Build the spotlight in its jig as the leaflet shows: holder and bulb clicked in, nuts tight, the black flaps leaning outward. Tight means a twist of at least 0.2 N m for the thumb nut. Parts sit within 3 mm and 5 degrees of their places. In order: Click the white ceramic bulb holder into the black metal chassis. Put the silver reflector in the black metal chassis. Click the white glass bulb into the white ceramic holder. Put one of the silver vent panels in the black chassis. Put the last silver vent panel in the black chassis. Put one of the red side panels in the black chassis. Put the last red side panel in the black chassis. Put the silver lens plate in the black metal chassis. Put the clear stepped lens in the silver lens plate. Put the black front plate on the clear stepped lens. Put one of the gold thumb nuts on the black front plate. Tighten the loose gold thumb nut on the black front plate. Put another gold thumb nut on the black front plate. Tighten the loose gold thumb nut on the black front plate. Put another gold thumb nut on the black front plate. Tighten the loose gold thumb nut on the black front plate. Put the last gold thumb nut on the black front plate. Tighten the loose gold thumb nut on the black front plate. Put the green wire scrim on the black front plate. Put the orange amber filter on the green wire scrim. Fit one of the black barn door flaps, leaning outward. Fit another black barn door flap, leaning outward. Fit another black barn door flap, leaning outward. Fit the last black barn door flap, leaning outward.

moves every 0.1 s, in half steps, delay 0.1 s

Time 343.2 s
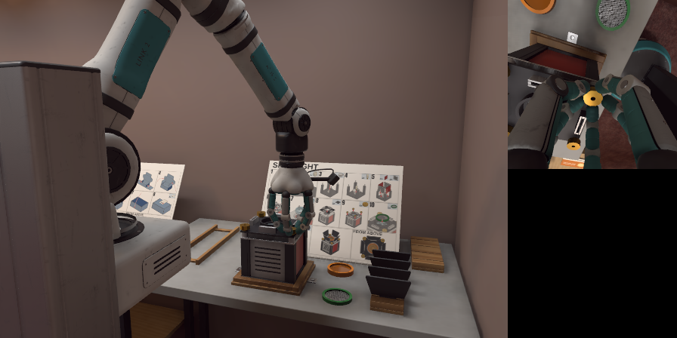C510 R521576479500600500413500451024t500482647i519494647m513517647r488517647l482495648e467446427

R499500496500588500500t500512494i485505491m488484491r511485491l517505490
R499500496500602500500t500519489i476508484m483478484r516478484l526507483
R499498498500606500500t500521487i473510480m481476480r517476480l530508479
R499498498500606500500
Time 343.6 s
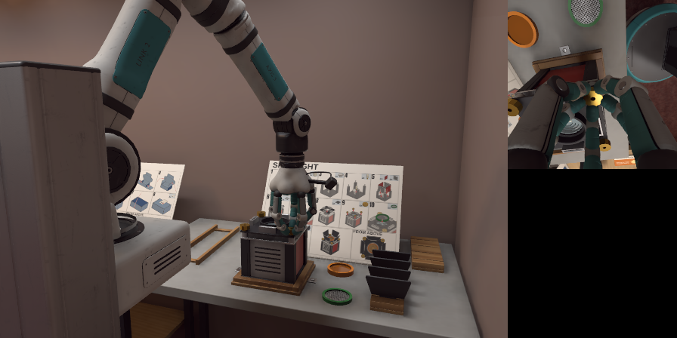C510 R521576479500600500400500502020t500483646i517493646m512515647r490515646l483496647e467446427

R499498498502606499500l529507480
R499498498502604499500r516477481l529506480
R499498498500604500500i475511481
R498498499500606500500
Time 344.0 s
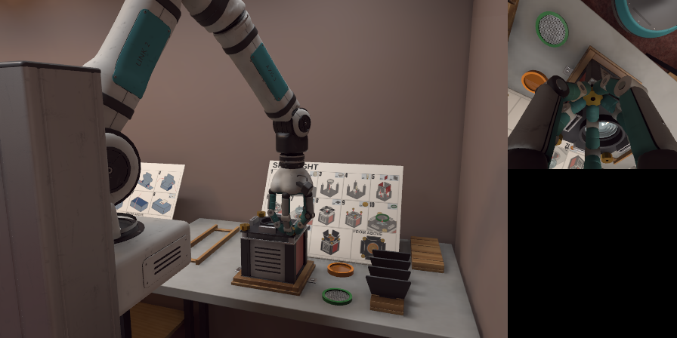C510 R521576479500600500431500572019t500483646i516493646m511515646r490514646l484496646e467445426

R498498501500606500500
R500498500500606500500
R500498500500606500500
R500498500502604499500i475512481l530505480
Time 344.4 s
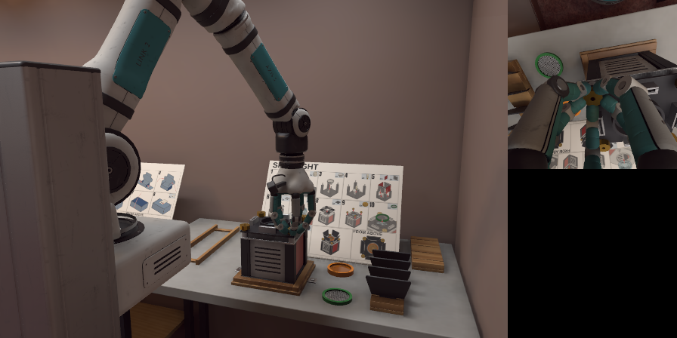C510 R521576479500600500501500600019t500483646i516493646m511515646r490514646l484496646e467446427

R500498500502604499500
R500498500502606499500
R500498500500606500500
R500498500500606500500
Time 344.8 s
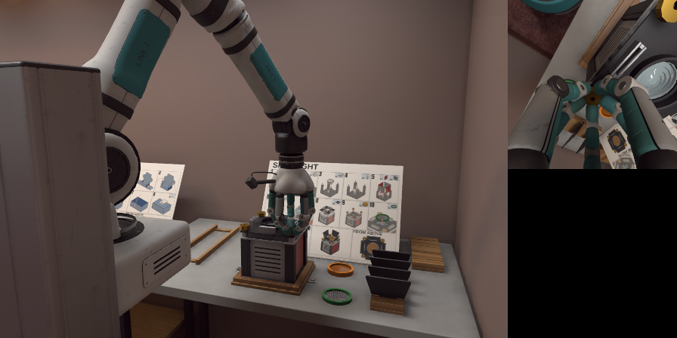C510 R521576479500600500578500563019t500483646i516494646m511515646r489514646l484495647e467446427

R500498500502606499500
R500498500502606499500
R502498499502604499500
R502498499500604500500
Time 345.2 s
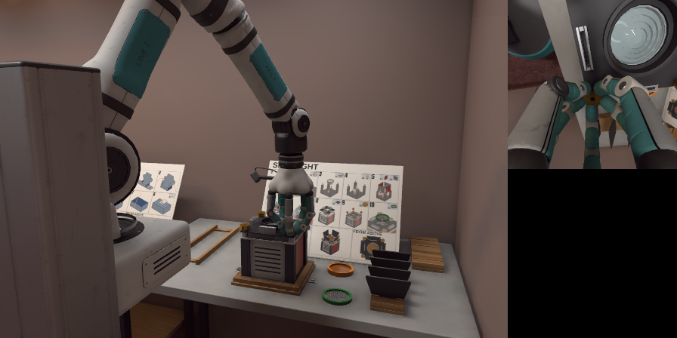C510 R521577479500600500600500490019t500483646i516494646m511515646r489514646l484495647e467446427

R502498499500606500500
R502498499502606499500
R501498498502606499500
R501498498500606500500
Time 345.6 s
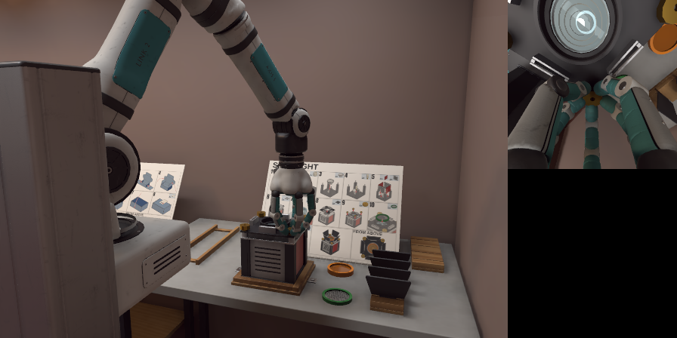C510 R521577479500600500572500430019t500483646i516495646m511515646r489514646l483495647e467446427

R499498498500606500500
R499498498499604498500
R499498498499604498500
R499498498500606500500m482477481r518479482l530506479
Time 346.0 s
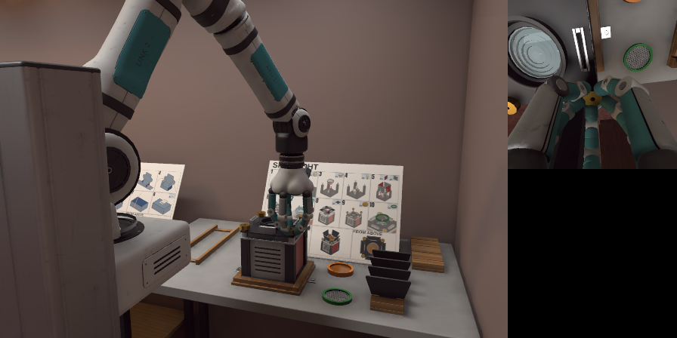C510 R521577479500600500502500400019t500483646i516495646m511515646r489514646l484495647e467446427

R499498498502596499500
R499498498500558500500
R499498498500520500500
hold
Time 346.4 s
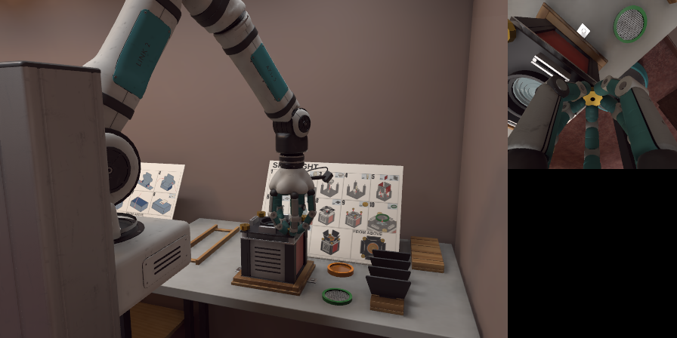C510 R521577479500600500442500418019t500483646i517495646m511515646r489514646l484495647e467446427

hold
Rt500515491i481507488m486483488r513484488l522504486
Rt500504498i494502497m496495497r504495497l507501497
R499498498500496500500t500499500i501500500m501500500r500501500l499500500
R499498498500494500500
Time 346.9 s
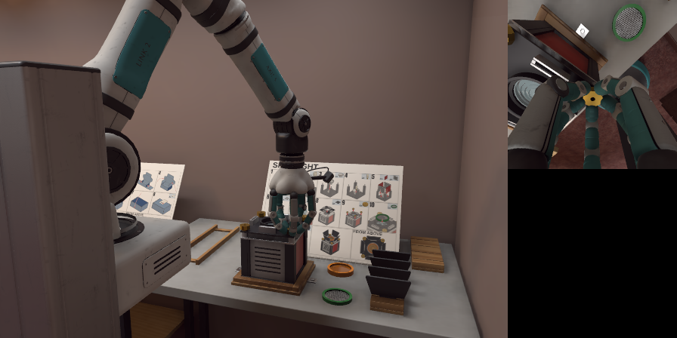C510 R521577479500600500442500419021t500482646i517494646m512515647r488515646l483494647e467446427

R499498498500486500500m500500499r500500499
R499498498500472500500t500499499i500500499m500500499r500500499l500500499
R499498498500442500500t500497499i502499499m502502499r499502499l497499499
R499498496500412500500t500496500i504498500m503503500r498504500l496499500
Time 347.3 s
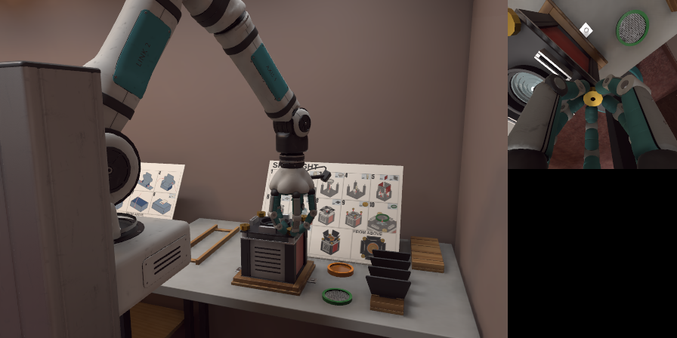C510 R521576479499600500456499410025t500480646i519494646m513517647r487516646l481494647e467446427

R499498496500398500500i504498500m502503500
R499500498500396500500i502499500m501501500r499502500l497499500
R499500498500394500500
R499498498500394500500t500499500i500500501m499500500
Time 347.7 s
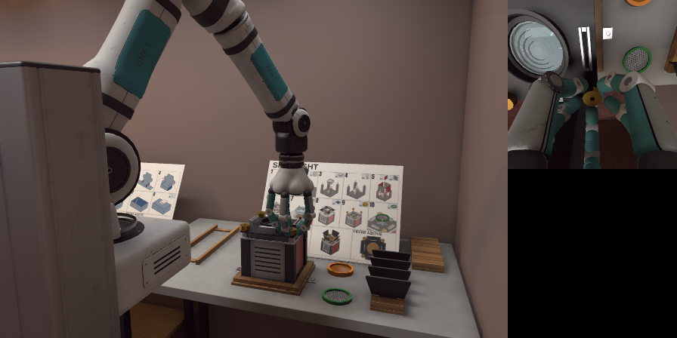C510 R521577479500600499538499407031t500477646i522493646m515519646r485519646l477493646e467446427

R501498498502394499500
R501498498502394499500
R499498498500396500500
R499498498500396500500r500500501
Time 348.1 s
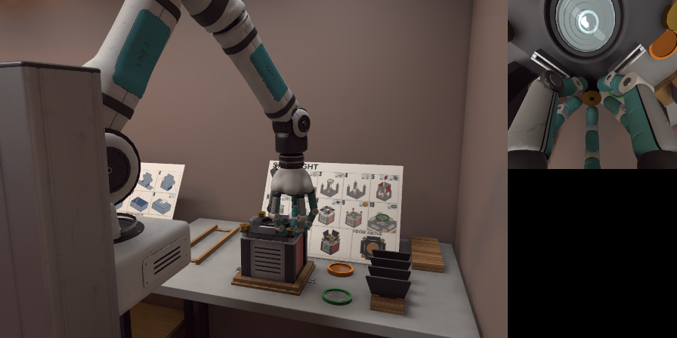C510 R521577479500600500588500452032t500476646i523492647m514519646r485519646l477493646e467445426

R499498498500394500500
R499498498500394500500
R499498498500396500500
R499498498500396500500
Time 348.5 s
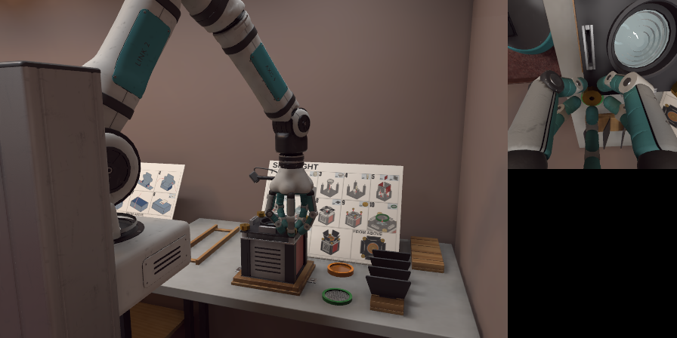C510 R521576479500600500593500536032t500476646i523493647m514519646r485519647l477493646e467445426

R499498498500394500500
R499498498500394500500
R499498498500396500500
R499498498500396500500
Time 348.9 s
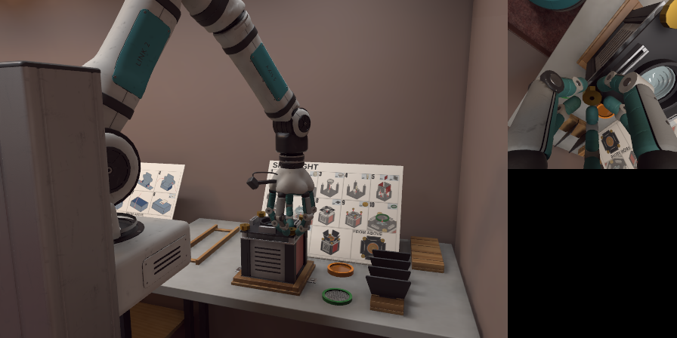C510 R521576479500600501550500587032t500476646i523493647m514519646r485519647l477493646e467445426

R499500496499394498500
R499500496499394498500
R499498498500394500500
R499498498500396500500
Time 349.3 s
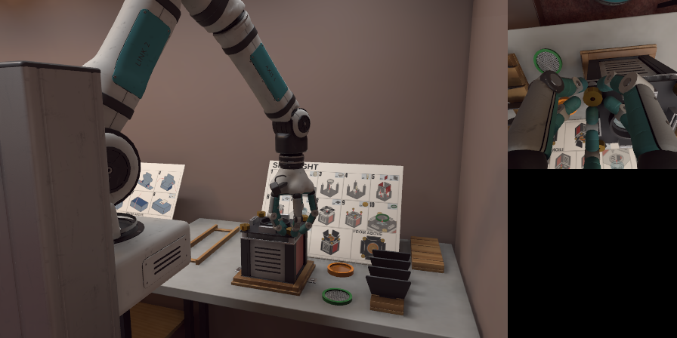C510 R521577479500600500474500597032t500476646i523493647m514519646r485519647l477493646e467445426

R499498498500396500500
R499498498500394500500
R499498498500394500500
R499498498500396500500
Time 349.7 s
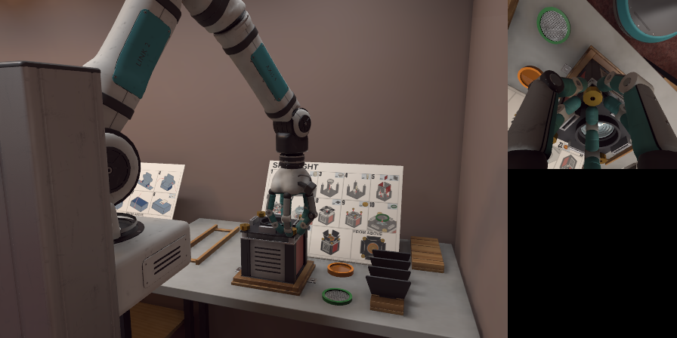C510 R521577479499600500414499551032t500476646i523493647m514519646r485519647l477493646e467446426

R499498498500396500500
R499498498500394500500
R499498496500394500500
R499498496500404500500
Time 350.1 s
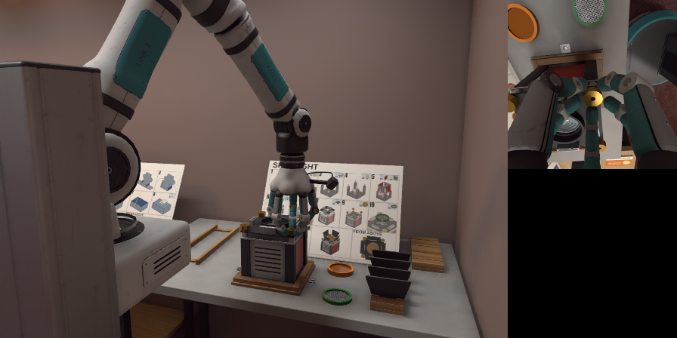C510 R521576479499600500403499476032t500476646i523493647m514519646r485519647l477493646e467446427

R499498498500442500500
hold
hold
Rr501499500
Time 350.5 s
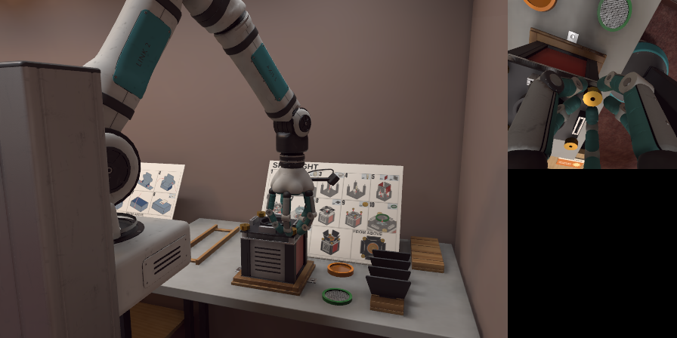C510 R521576479499600499417499444032t500476646i523493647m514519646r486519647l477493646e467446427

Rt500503500i496501500m498497500r503497500l503501500
Rt500504500i495502500r504496500l504501500
R499498496502504499500t500504500i495502500m497496500r504495500l504501500
R499498498502506499500t500504500i495502499m497496500r504495499l505501500
R499498498500514500500t500504500i494502499m497496500r500499499l505501500
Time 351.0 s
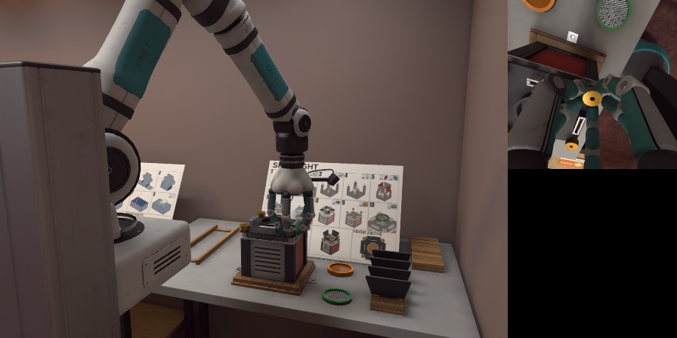C510 R521576479500600500416500445024t500480647i519494647m512516647r488516648l480494647e467446427

R499500498500528500500t500499500i499500500m500499500r500500499l505502500
R499500498500558500500t500507496i489504494m493491494r508488493l510503494
R499500498500588500500t500515491i479507486m486482486r515479486l520506487
R499500498500602500500t500521487i471510479m481476479r519474479l528508479
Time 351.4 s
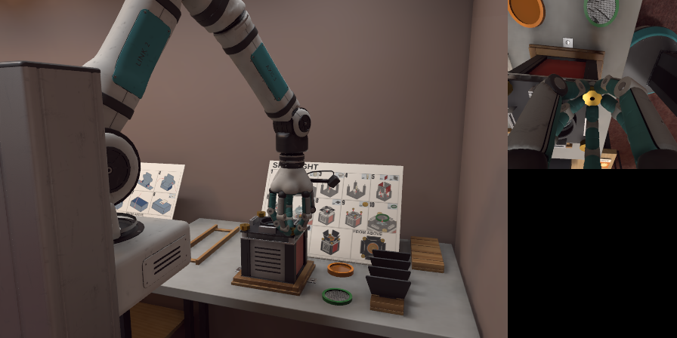C510 R521576479499600500403500474021t500481646i517494647m512514647r489515647l482495647e467446426

R501498498500606500500m481478480
R501498498500606500500i473511480l527506481
R501498498500606500500t500519489l527505481
R499498498500606500500i473512480r517475480l527504481
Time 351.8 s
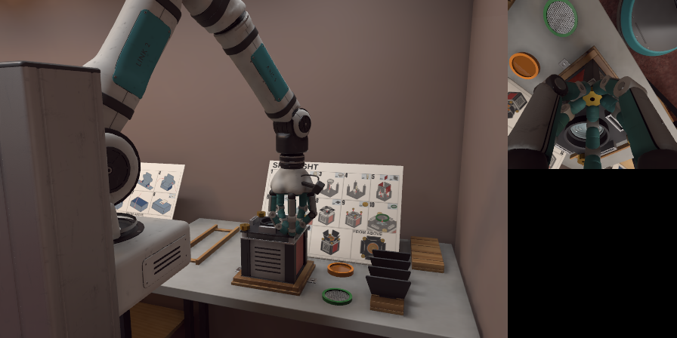C510 R521577479499600500413499549019t500483645i516493646m512513646r490515646l483496646e467446427

R499498498500604500500
R501498498500604500500m479480481
R501498498500606500500
R501498498500606500500
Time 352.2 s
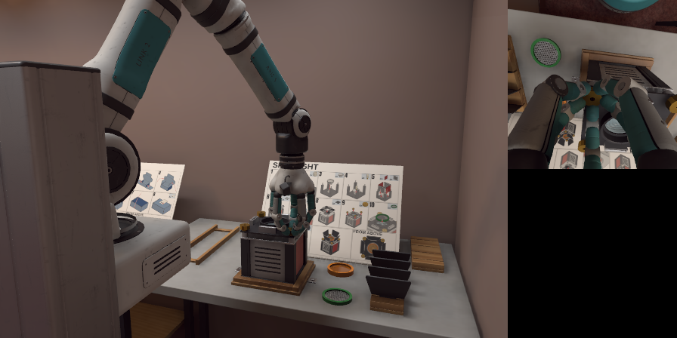C510 R521577479499600500472500596019t500483646i516494646m512513646r490514646l483496646e467446426

R501498498499606498500
R501498498499606498500
R501498498500604500500
R501498498502604499500
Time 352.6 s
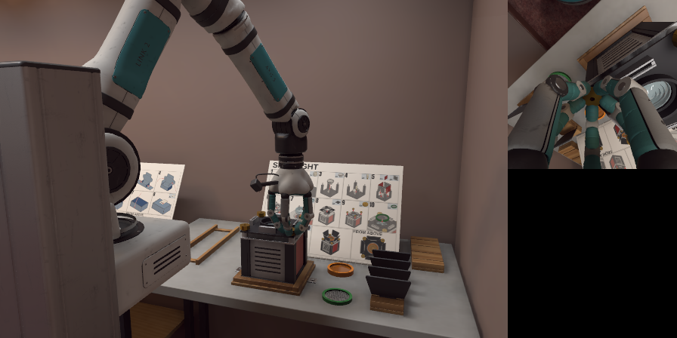C510 R521577479500600500556500583019t500482646i516494646m511514646r489514646l483495646e467446427

R501498498502606499500t500519488i473512480l528504481
R501498498500606500500
R501498498500606500500
R501498498500606500500i472509480r520478480l526507481
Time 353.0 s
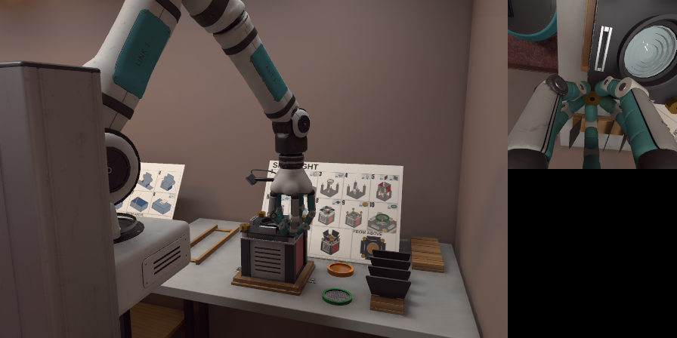C510 R521577479500600500596500529019t500482646i517497646m509515646r487512646l484492646e467446427

R501498498502606499500i472506480m484478481r523480480l525511481
R501496496502606499500m485477481l524513481
R501496498500604500500i472504480m486476481r525481480l524514481
R501498498500604500500
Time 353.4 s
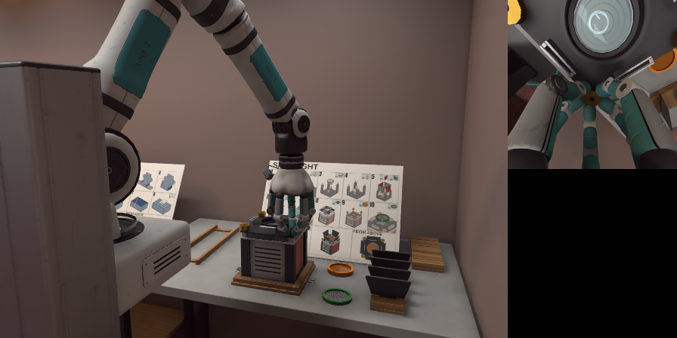C510 R521577479500600500588500453019t500482646i517498646m508515646r487512646l484492646e467446427

R501496498500606500500
R501496498502606499500
R501498498502606499500i471506480r523480481l525511482
R501498498500606500500
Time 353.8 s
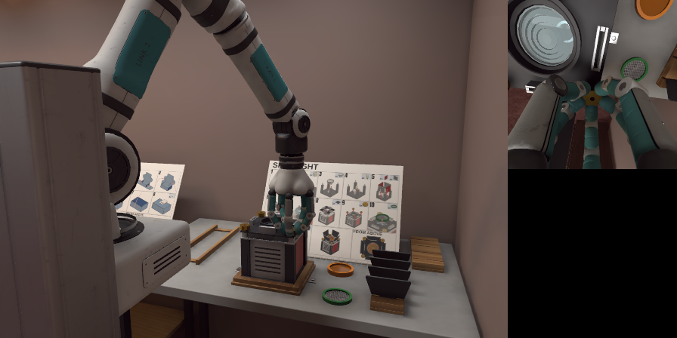C510 R521577479500600500530500405019t500482646i517495646m510514646r489513646l484494646e467446427

R501498498500606500500
R501498498500604500500
R501498498500594500500i472509480m480480481r520478480l527506482
R501496498500558500500i474513480m477482481r516475481l528501482
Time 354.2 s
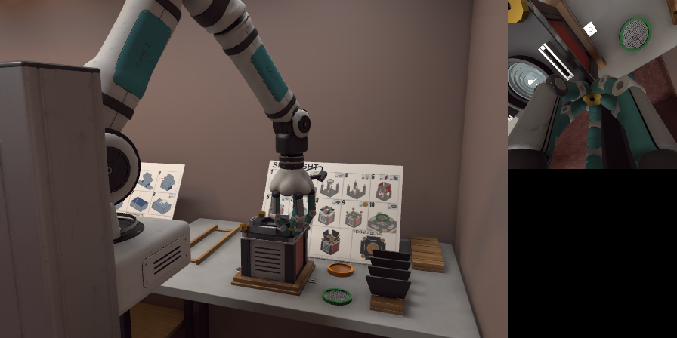C510 R521577479500600500449499414019t500483645i514490646m515510645r494517646l482500645e467446427

Ri475515480m475483481r514474481l528498482
hold
R499496498500500500500i475515481m475483481l529498482
R499498498
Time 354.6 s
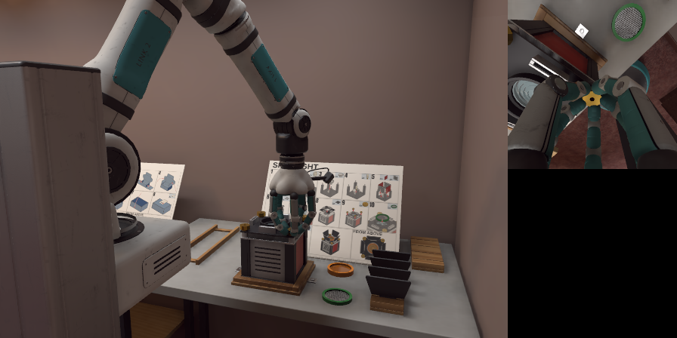C510 R521577479499600499441499419019t500483645i515493646m512512646r491515647l482496646e467446427

hold
Rt500513492i481509487m485485487r513482487l521503487
Rt500504498i494502497m496495497r505495497l507502497
Rt500499500i500499500m501499500r501501500l500501500
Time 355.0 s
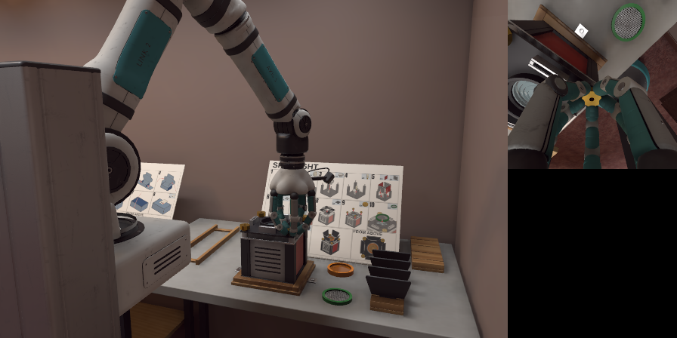C510 R521577479499600499441499419019t500482645i516494646m511513646r489515647l482495646e467446427

R499498498501496498500i501499500m501500500
R499498498501492498500r501501499l500500499
R499498498500484500500t500500499i500500499m500500499l500500499
R499498498500470500500t500497499i502499499m502502499r499503499l497499499
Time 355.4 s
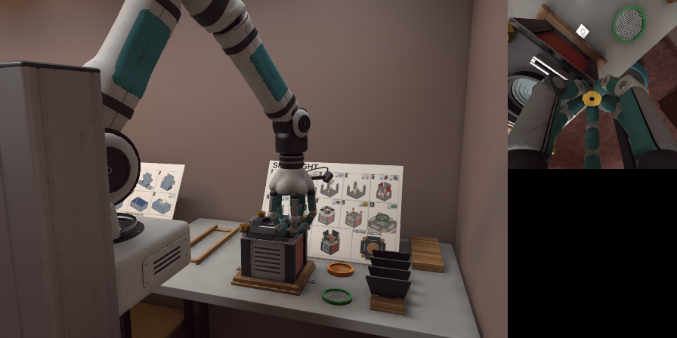C510 R521577479500600500444500417023t500480646i518493647m513515647r488517647l480495647e467446427

R499498498500438500500i503499499m502502499
R499498498500410500500
R499498498500398500500i503499500m501502500r499502500
R499500498500396500500t500499501i502500501m500502501r498501500l500499501
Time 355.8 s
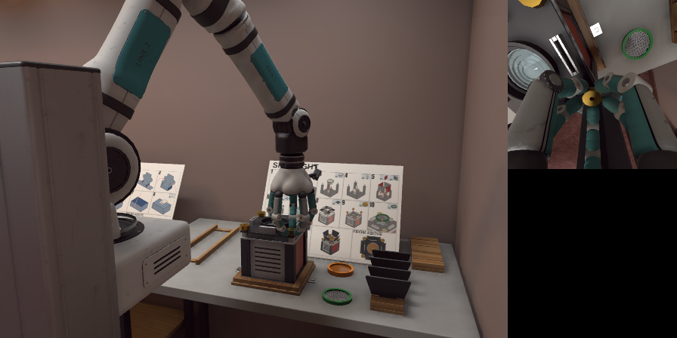C510 R521577479500600500492500400029t500478645i520492646m514517645r488519647l478494646e467446427

R499498498500394500500m500502501l500499501
R499498498500394500500t500499501i501501501r499500500
R499498498500394500500l500499500
R499498496500396500500m500501500
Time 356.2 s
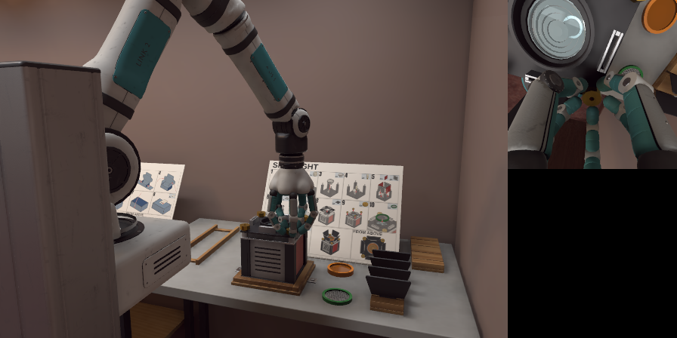C510 R521577479500600500564500423031t500476646i522492647m514518646r486520647l478493647e467446427

R499498498500396500500
R499498498500394500500
R499500498500394500500
R499498498500396500500
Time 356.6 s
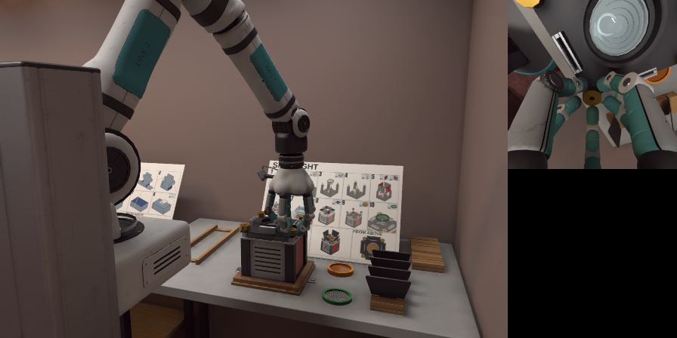C510 R521577479500600500600500500032t500476646i522493647m514519646r486520647l478493647e467446426

R499498498500396500500
R499498498500394500500
R499498498500394500500
R499498498500396500500
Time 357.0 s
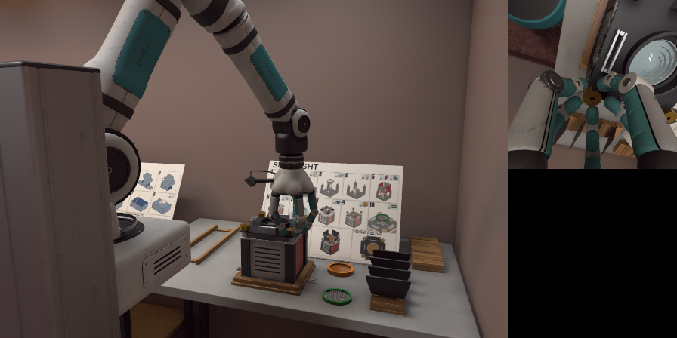C510 R521577479500600500578500563032t500476646i522493647m514519646r486520647l478493647e467445426

R499498498500396500500
R499498496500394500500
R499498496500394500500
R499498498500394500500
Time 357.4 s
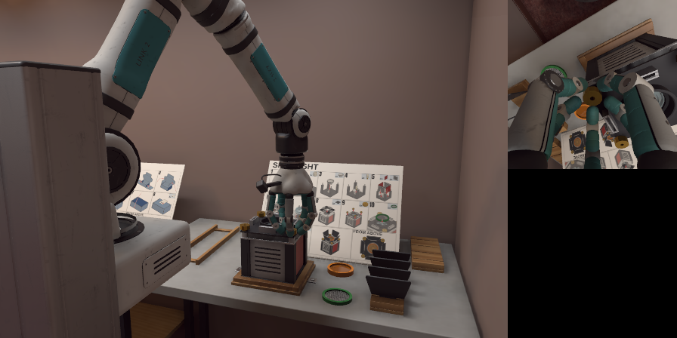C510 R521577479500600501501499600032t500476646i522493647m514519646r486520647l478493647e467445426

R499500498499396498500
R499500498499396498500
R499498498500394500500
R499498498500394500500
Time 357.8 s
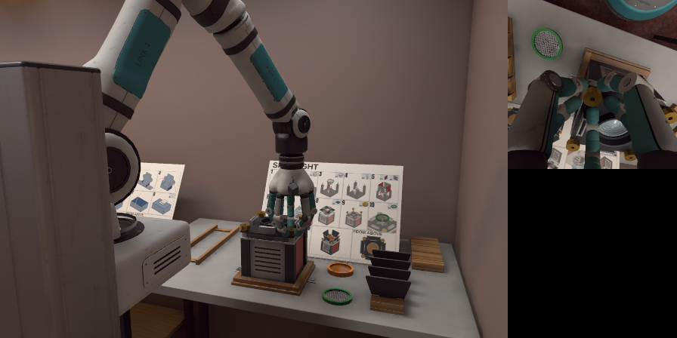C510 R521577479500600500431500572032t500476646i522493647m514519646r486520647l478493647e467446427

R499498498500396500500
R499498498500396500500
R499498498500394500500
R499498498500394500500
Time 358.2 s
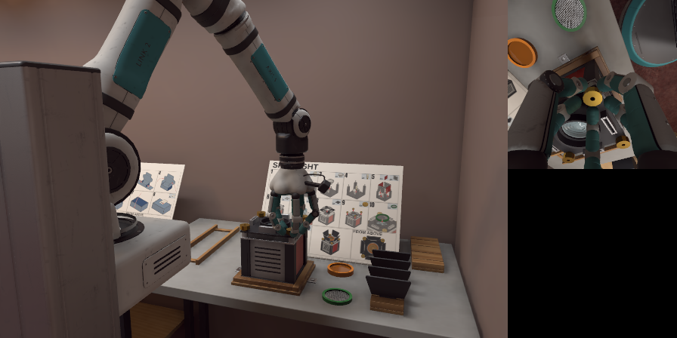C510 R521577479500600500401500513032t500476646i522493647m514519646r486520647l478493647e467446427

R499498498500394500500
R499498496500408500500
R499498496500448500500
R499498498500482500500
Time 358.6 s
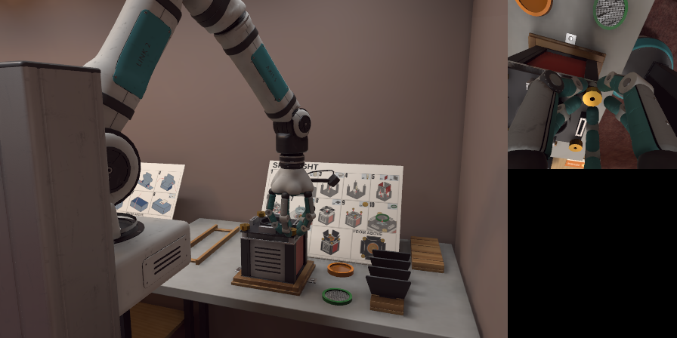C510 R521577479500600500416499446032t500476646i522493647m514519646r486520647l478493647e467446427

hold
hold
Rt500501500i497501500m499499500r501498500l502501500
R499498496502502499500t500504500i495502500m497497500r503496500l505501500
R499498496502504499500i495502500r503496500
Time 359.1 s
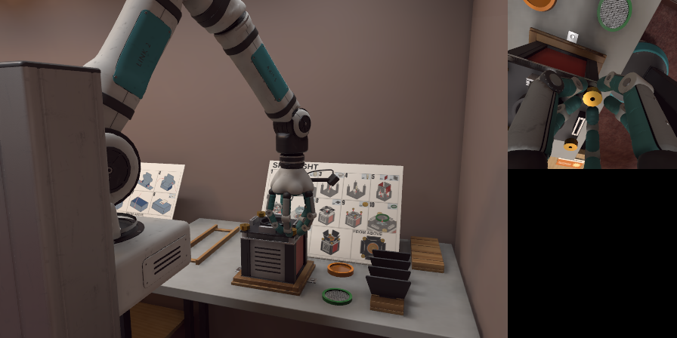C510 R521577479500600500417499444031t500477646i521493647m514519646r486519647l478493647e467446427

R499498498500508500500t500504500i495502500m497496500r503495500l505502500
R500498500500514500500t500504501i494502500m497496501r503495500l500501500
R499500498500528500500t500499500i499500499m497496500r500499499l500500499
R499500498500558500500t500503498i492502496m496495497r504493496l508502497
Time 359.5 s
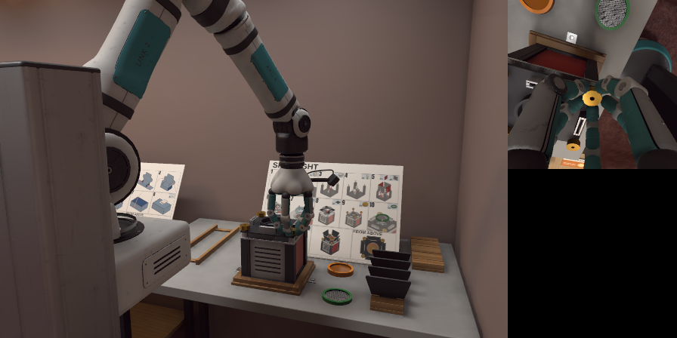C510 R521577479500600500414500448023t500480647i518494648m512516647r489516648l481494647e467446427

R499500498500588500500t500512493i482506489m490487490r511484489l519505490
R500500500500602500500t500520489i473510482m485480483r516476482l528508482
R499498498500606500500t500520488i471511479m483478480r517475480l530508479
R499498498500606500500m482479481l530507480
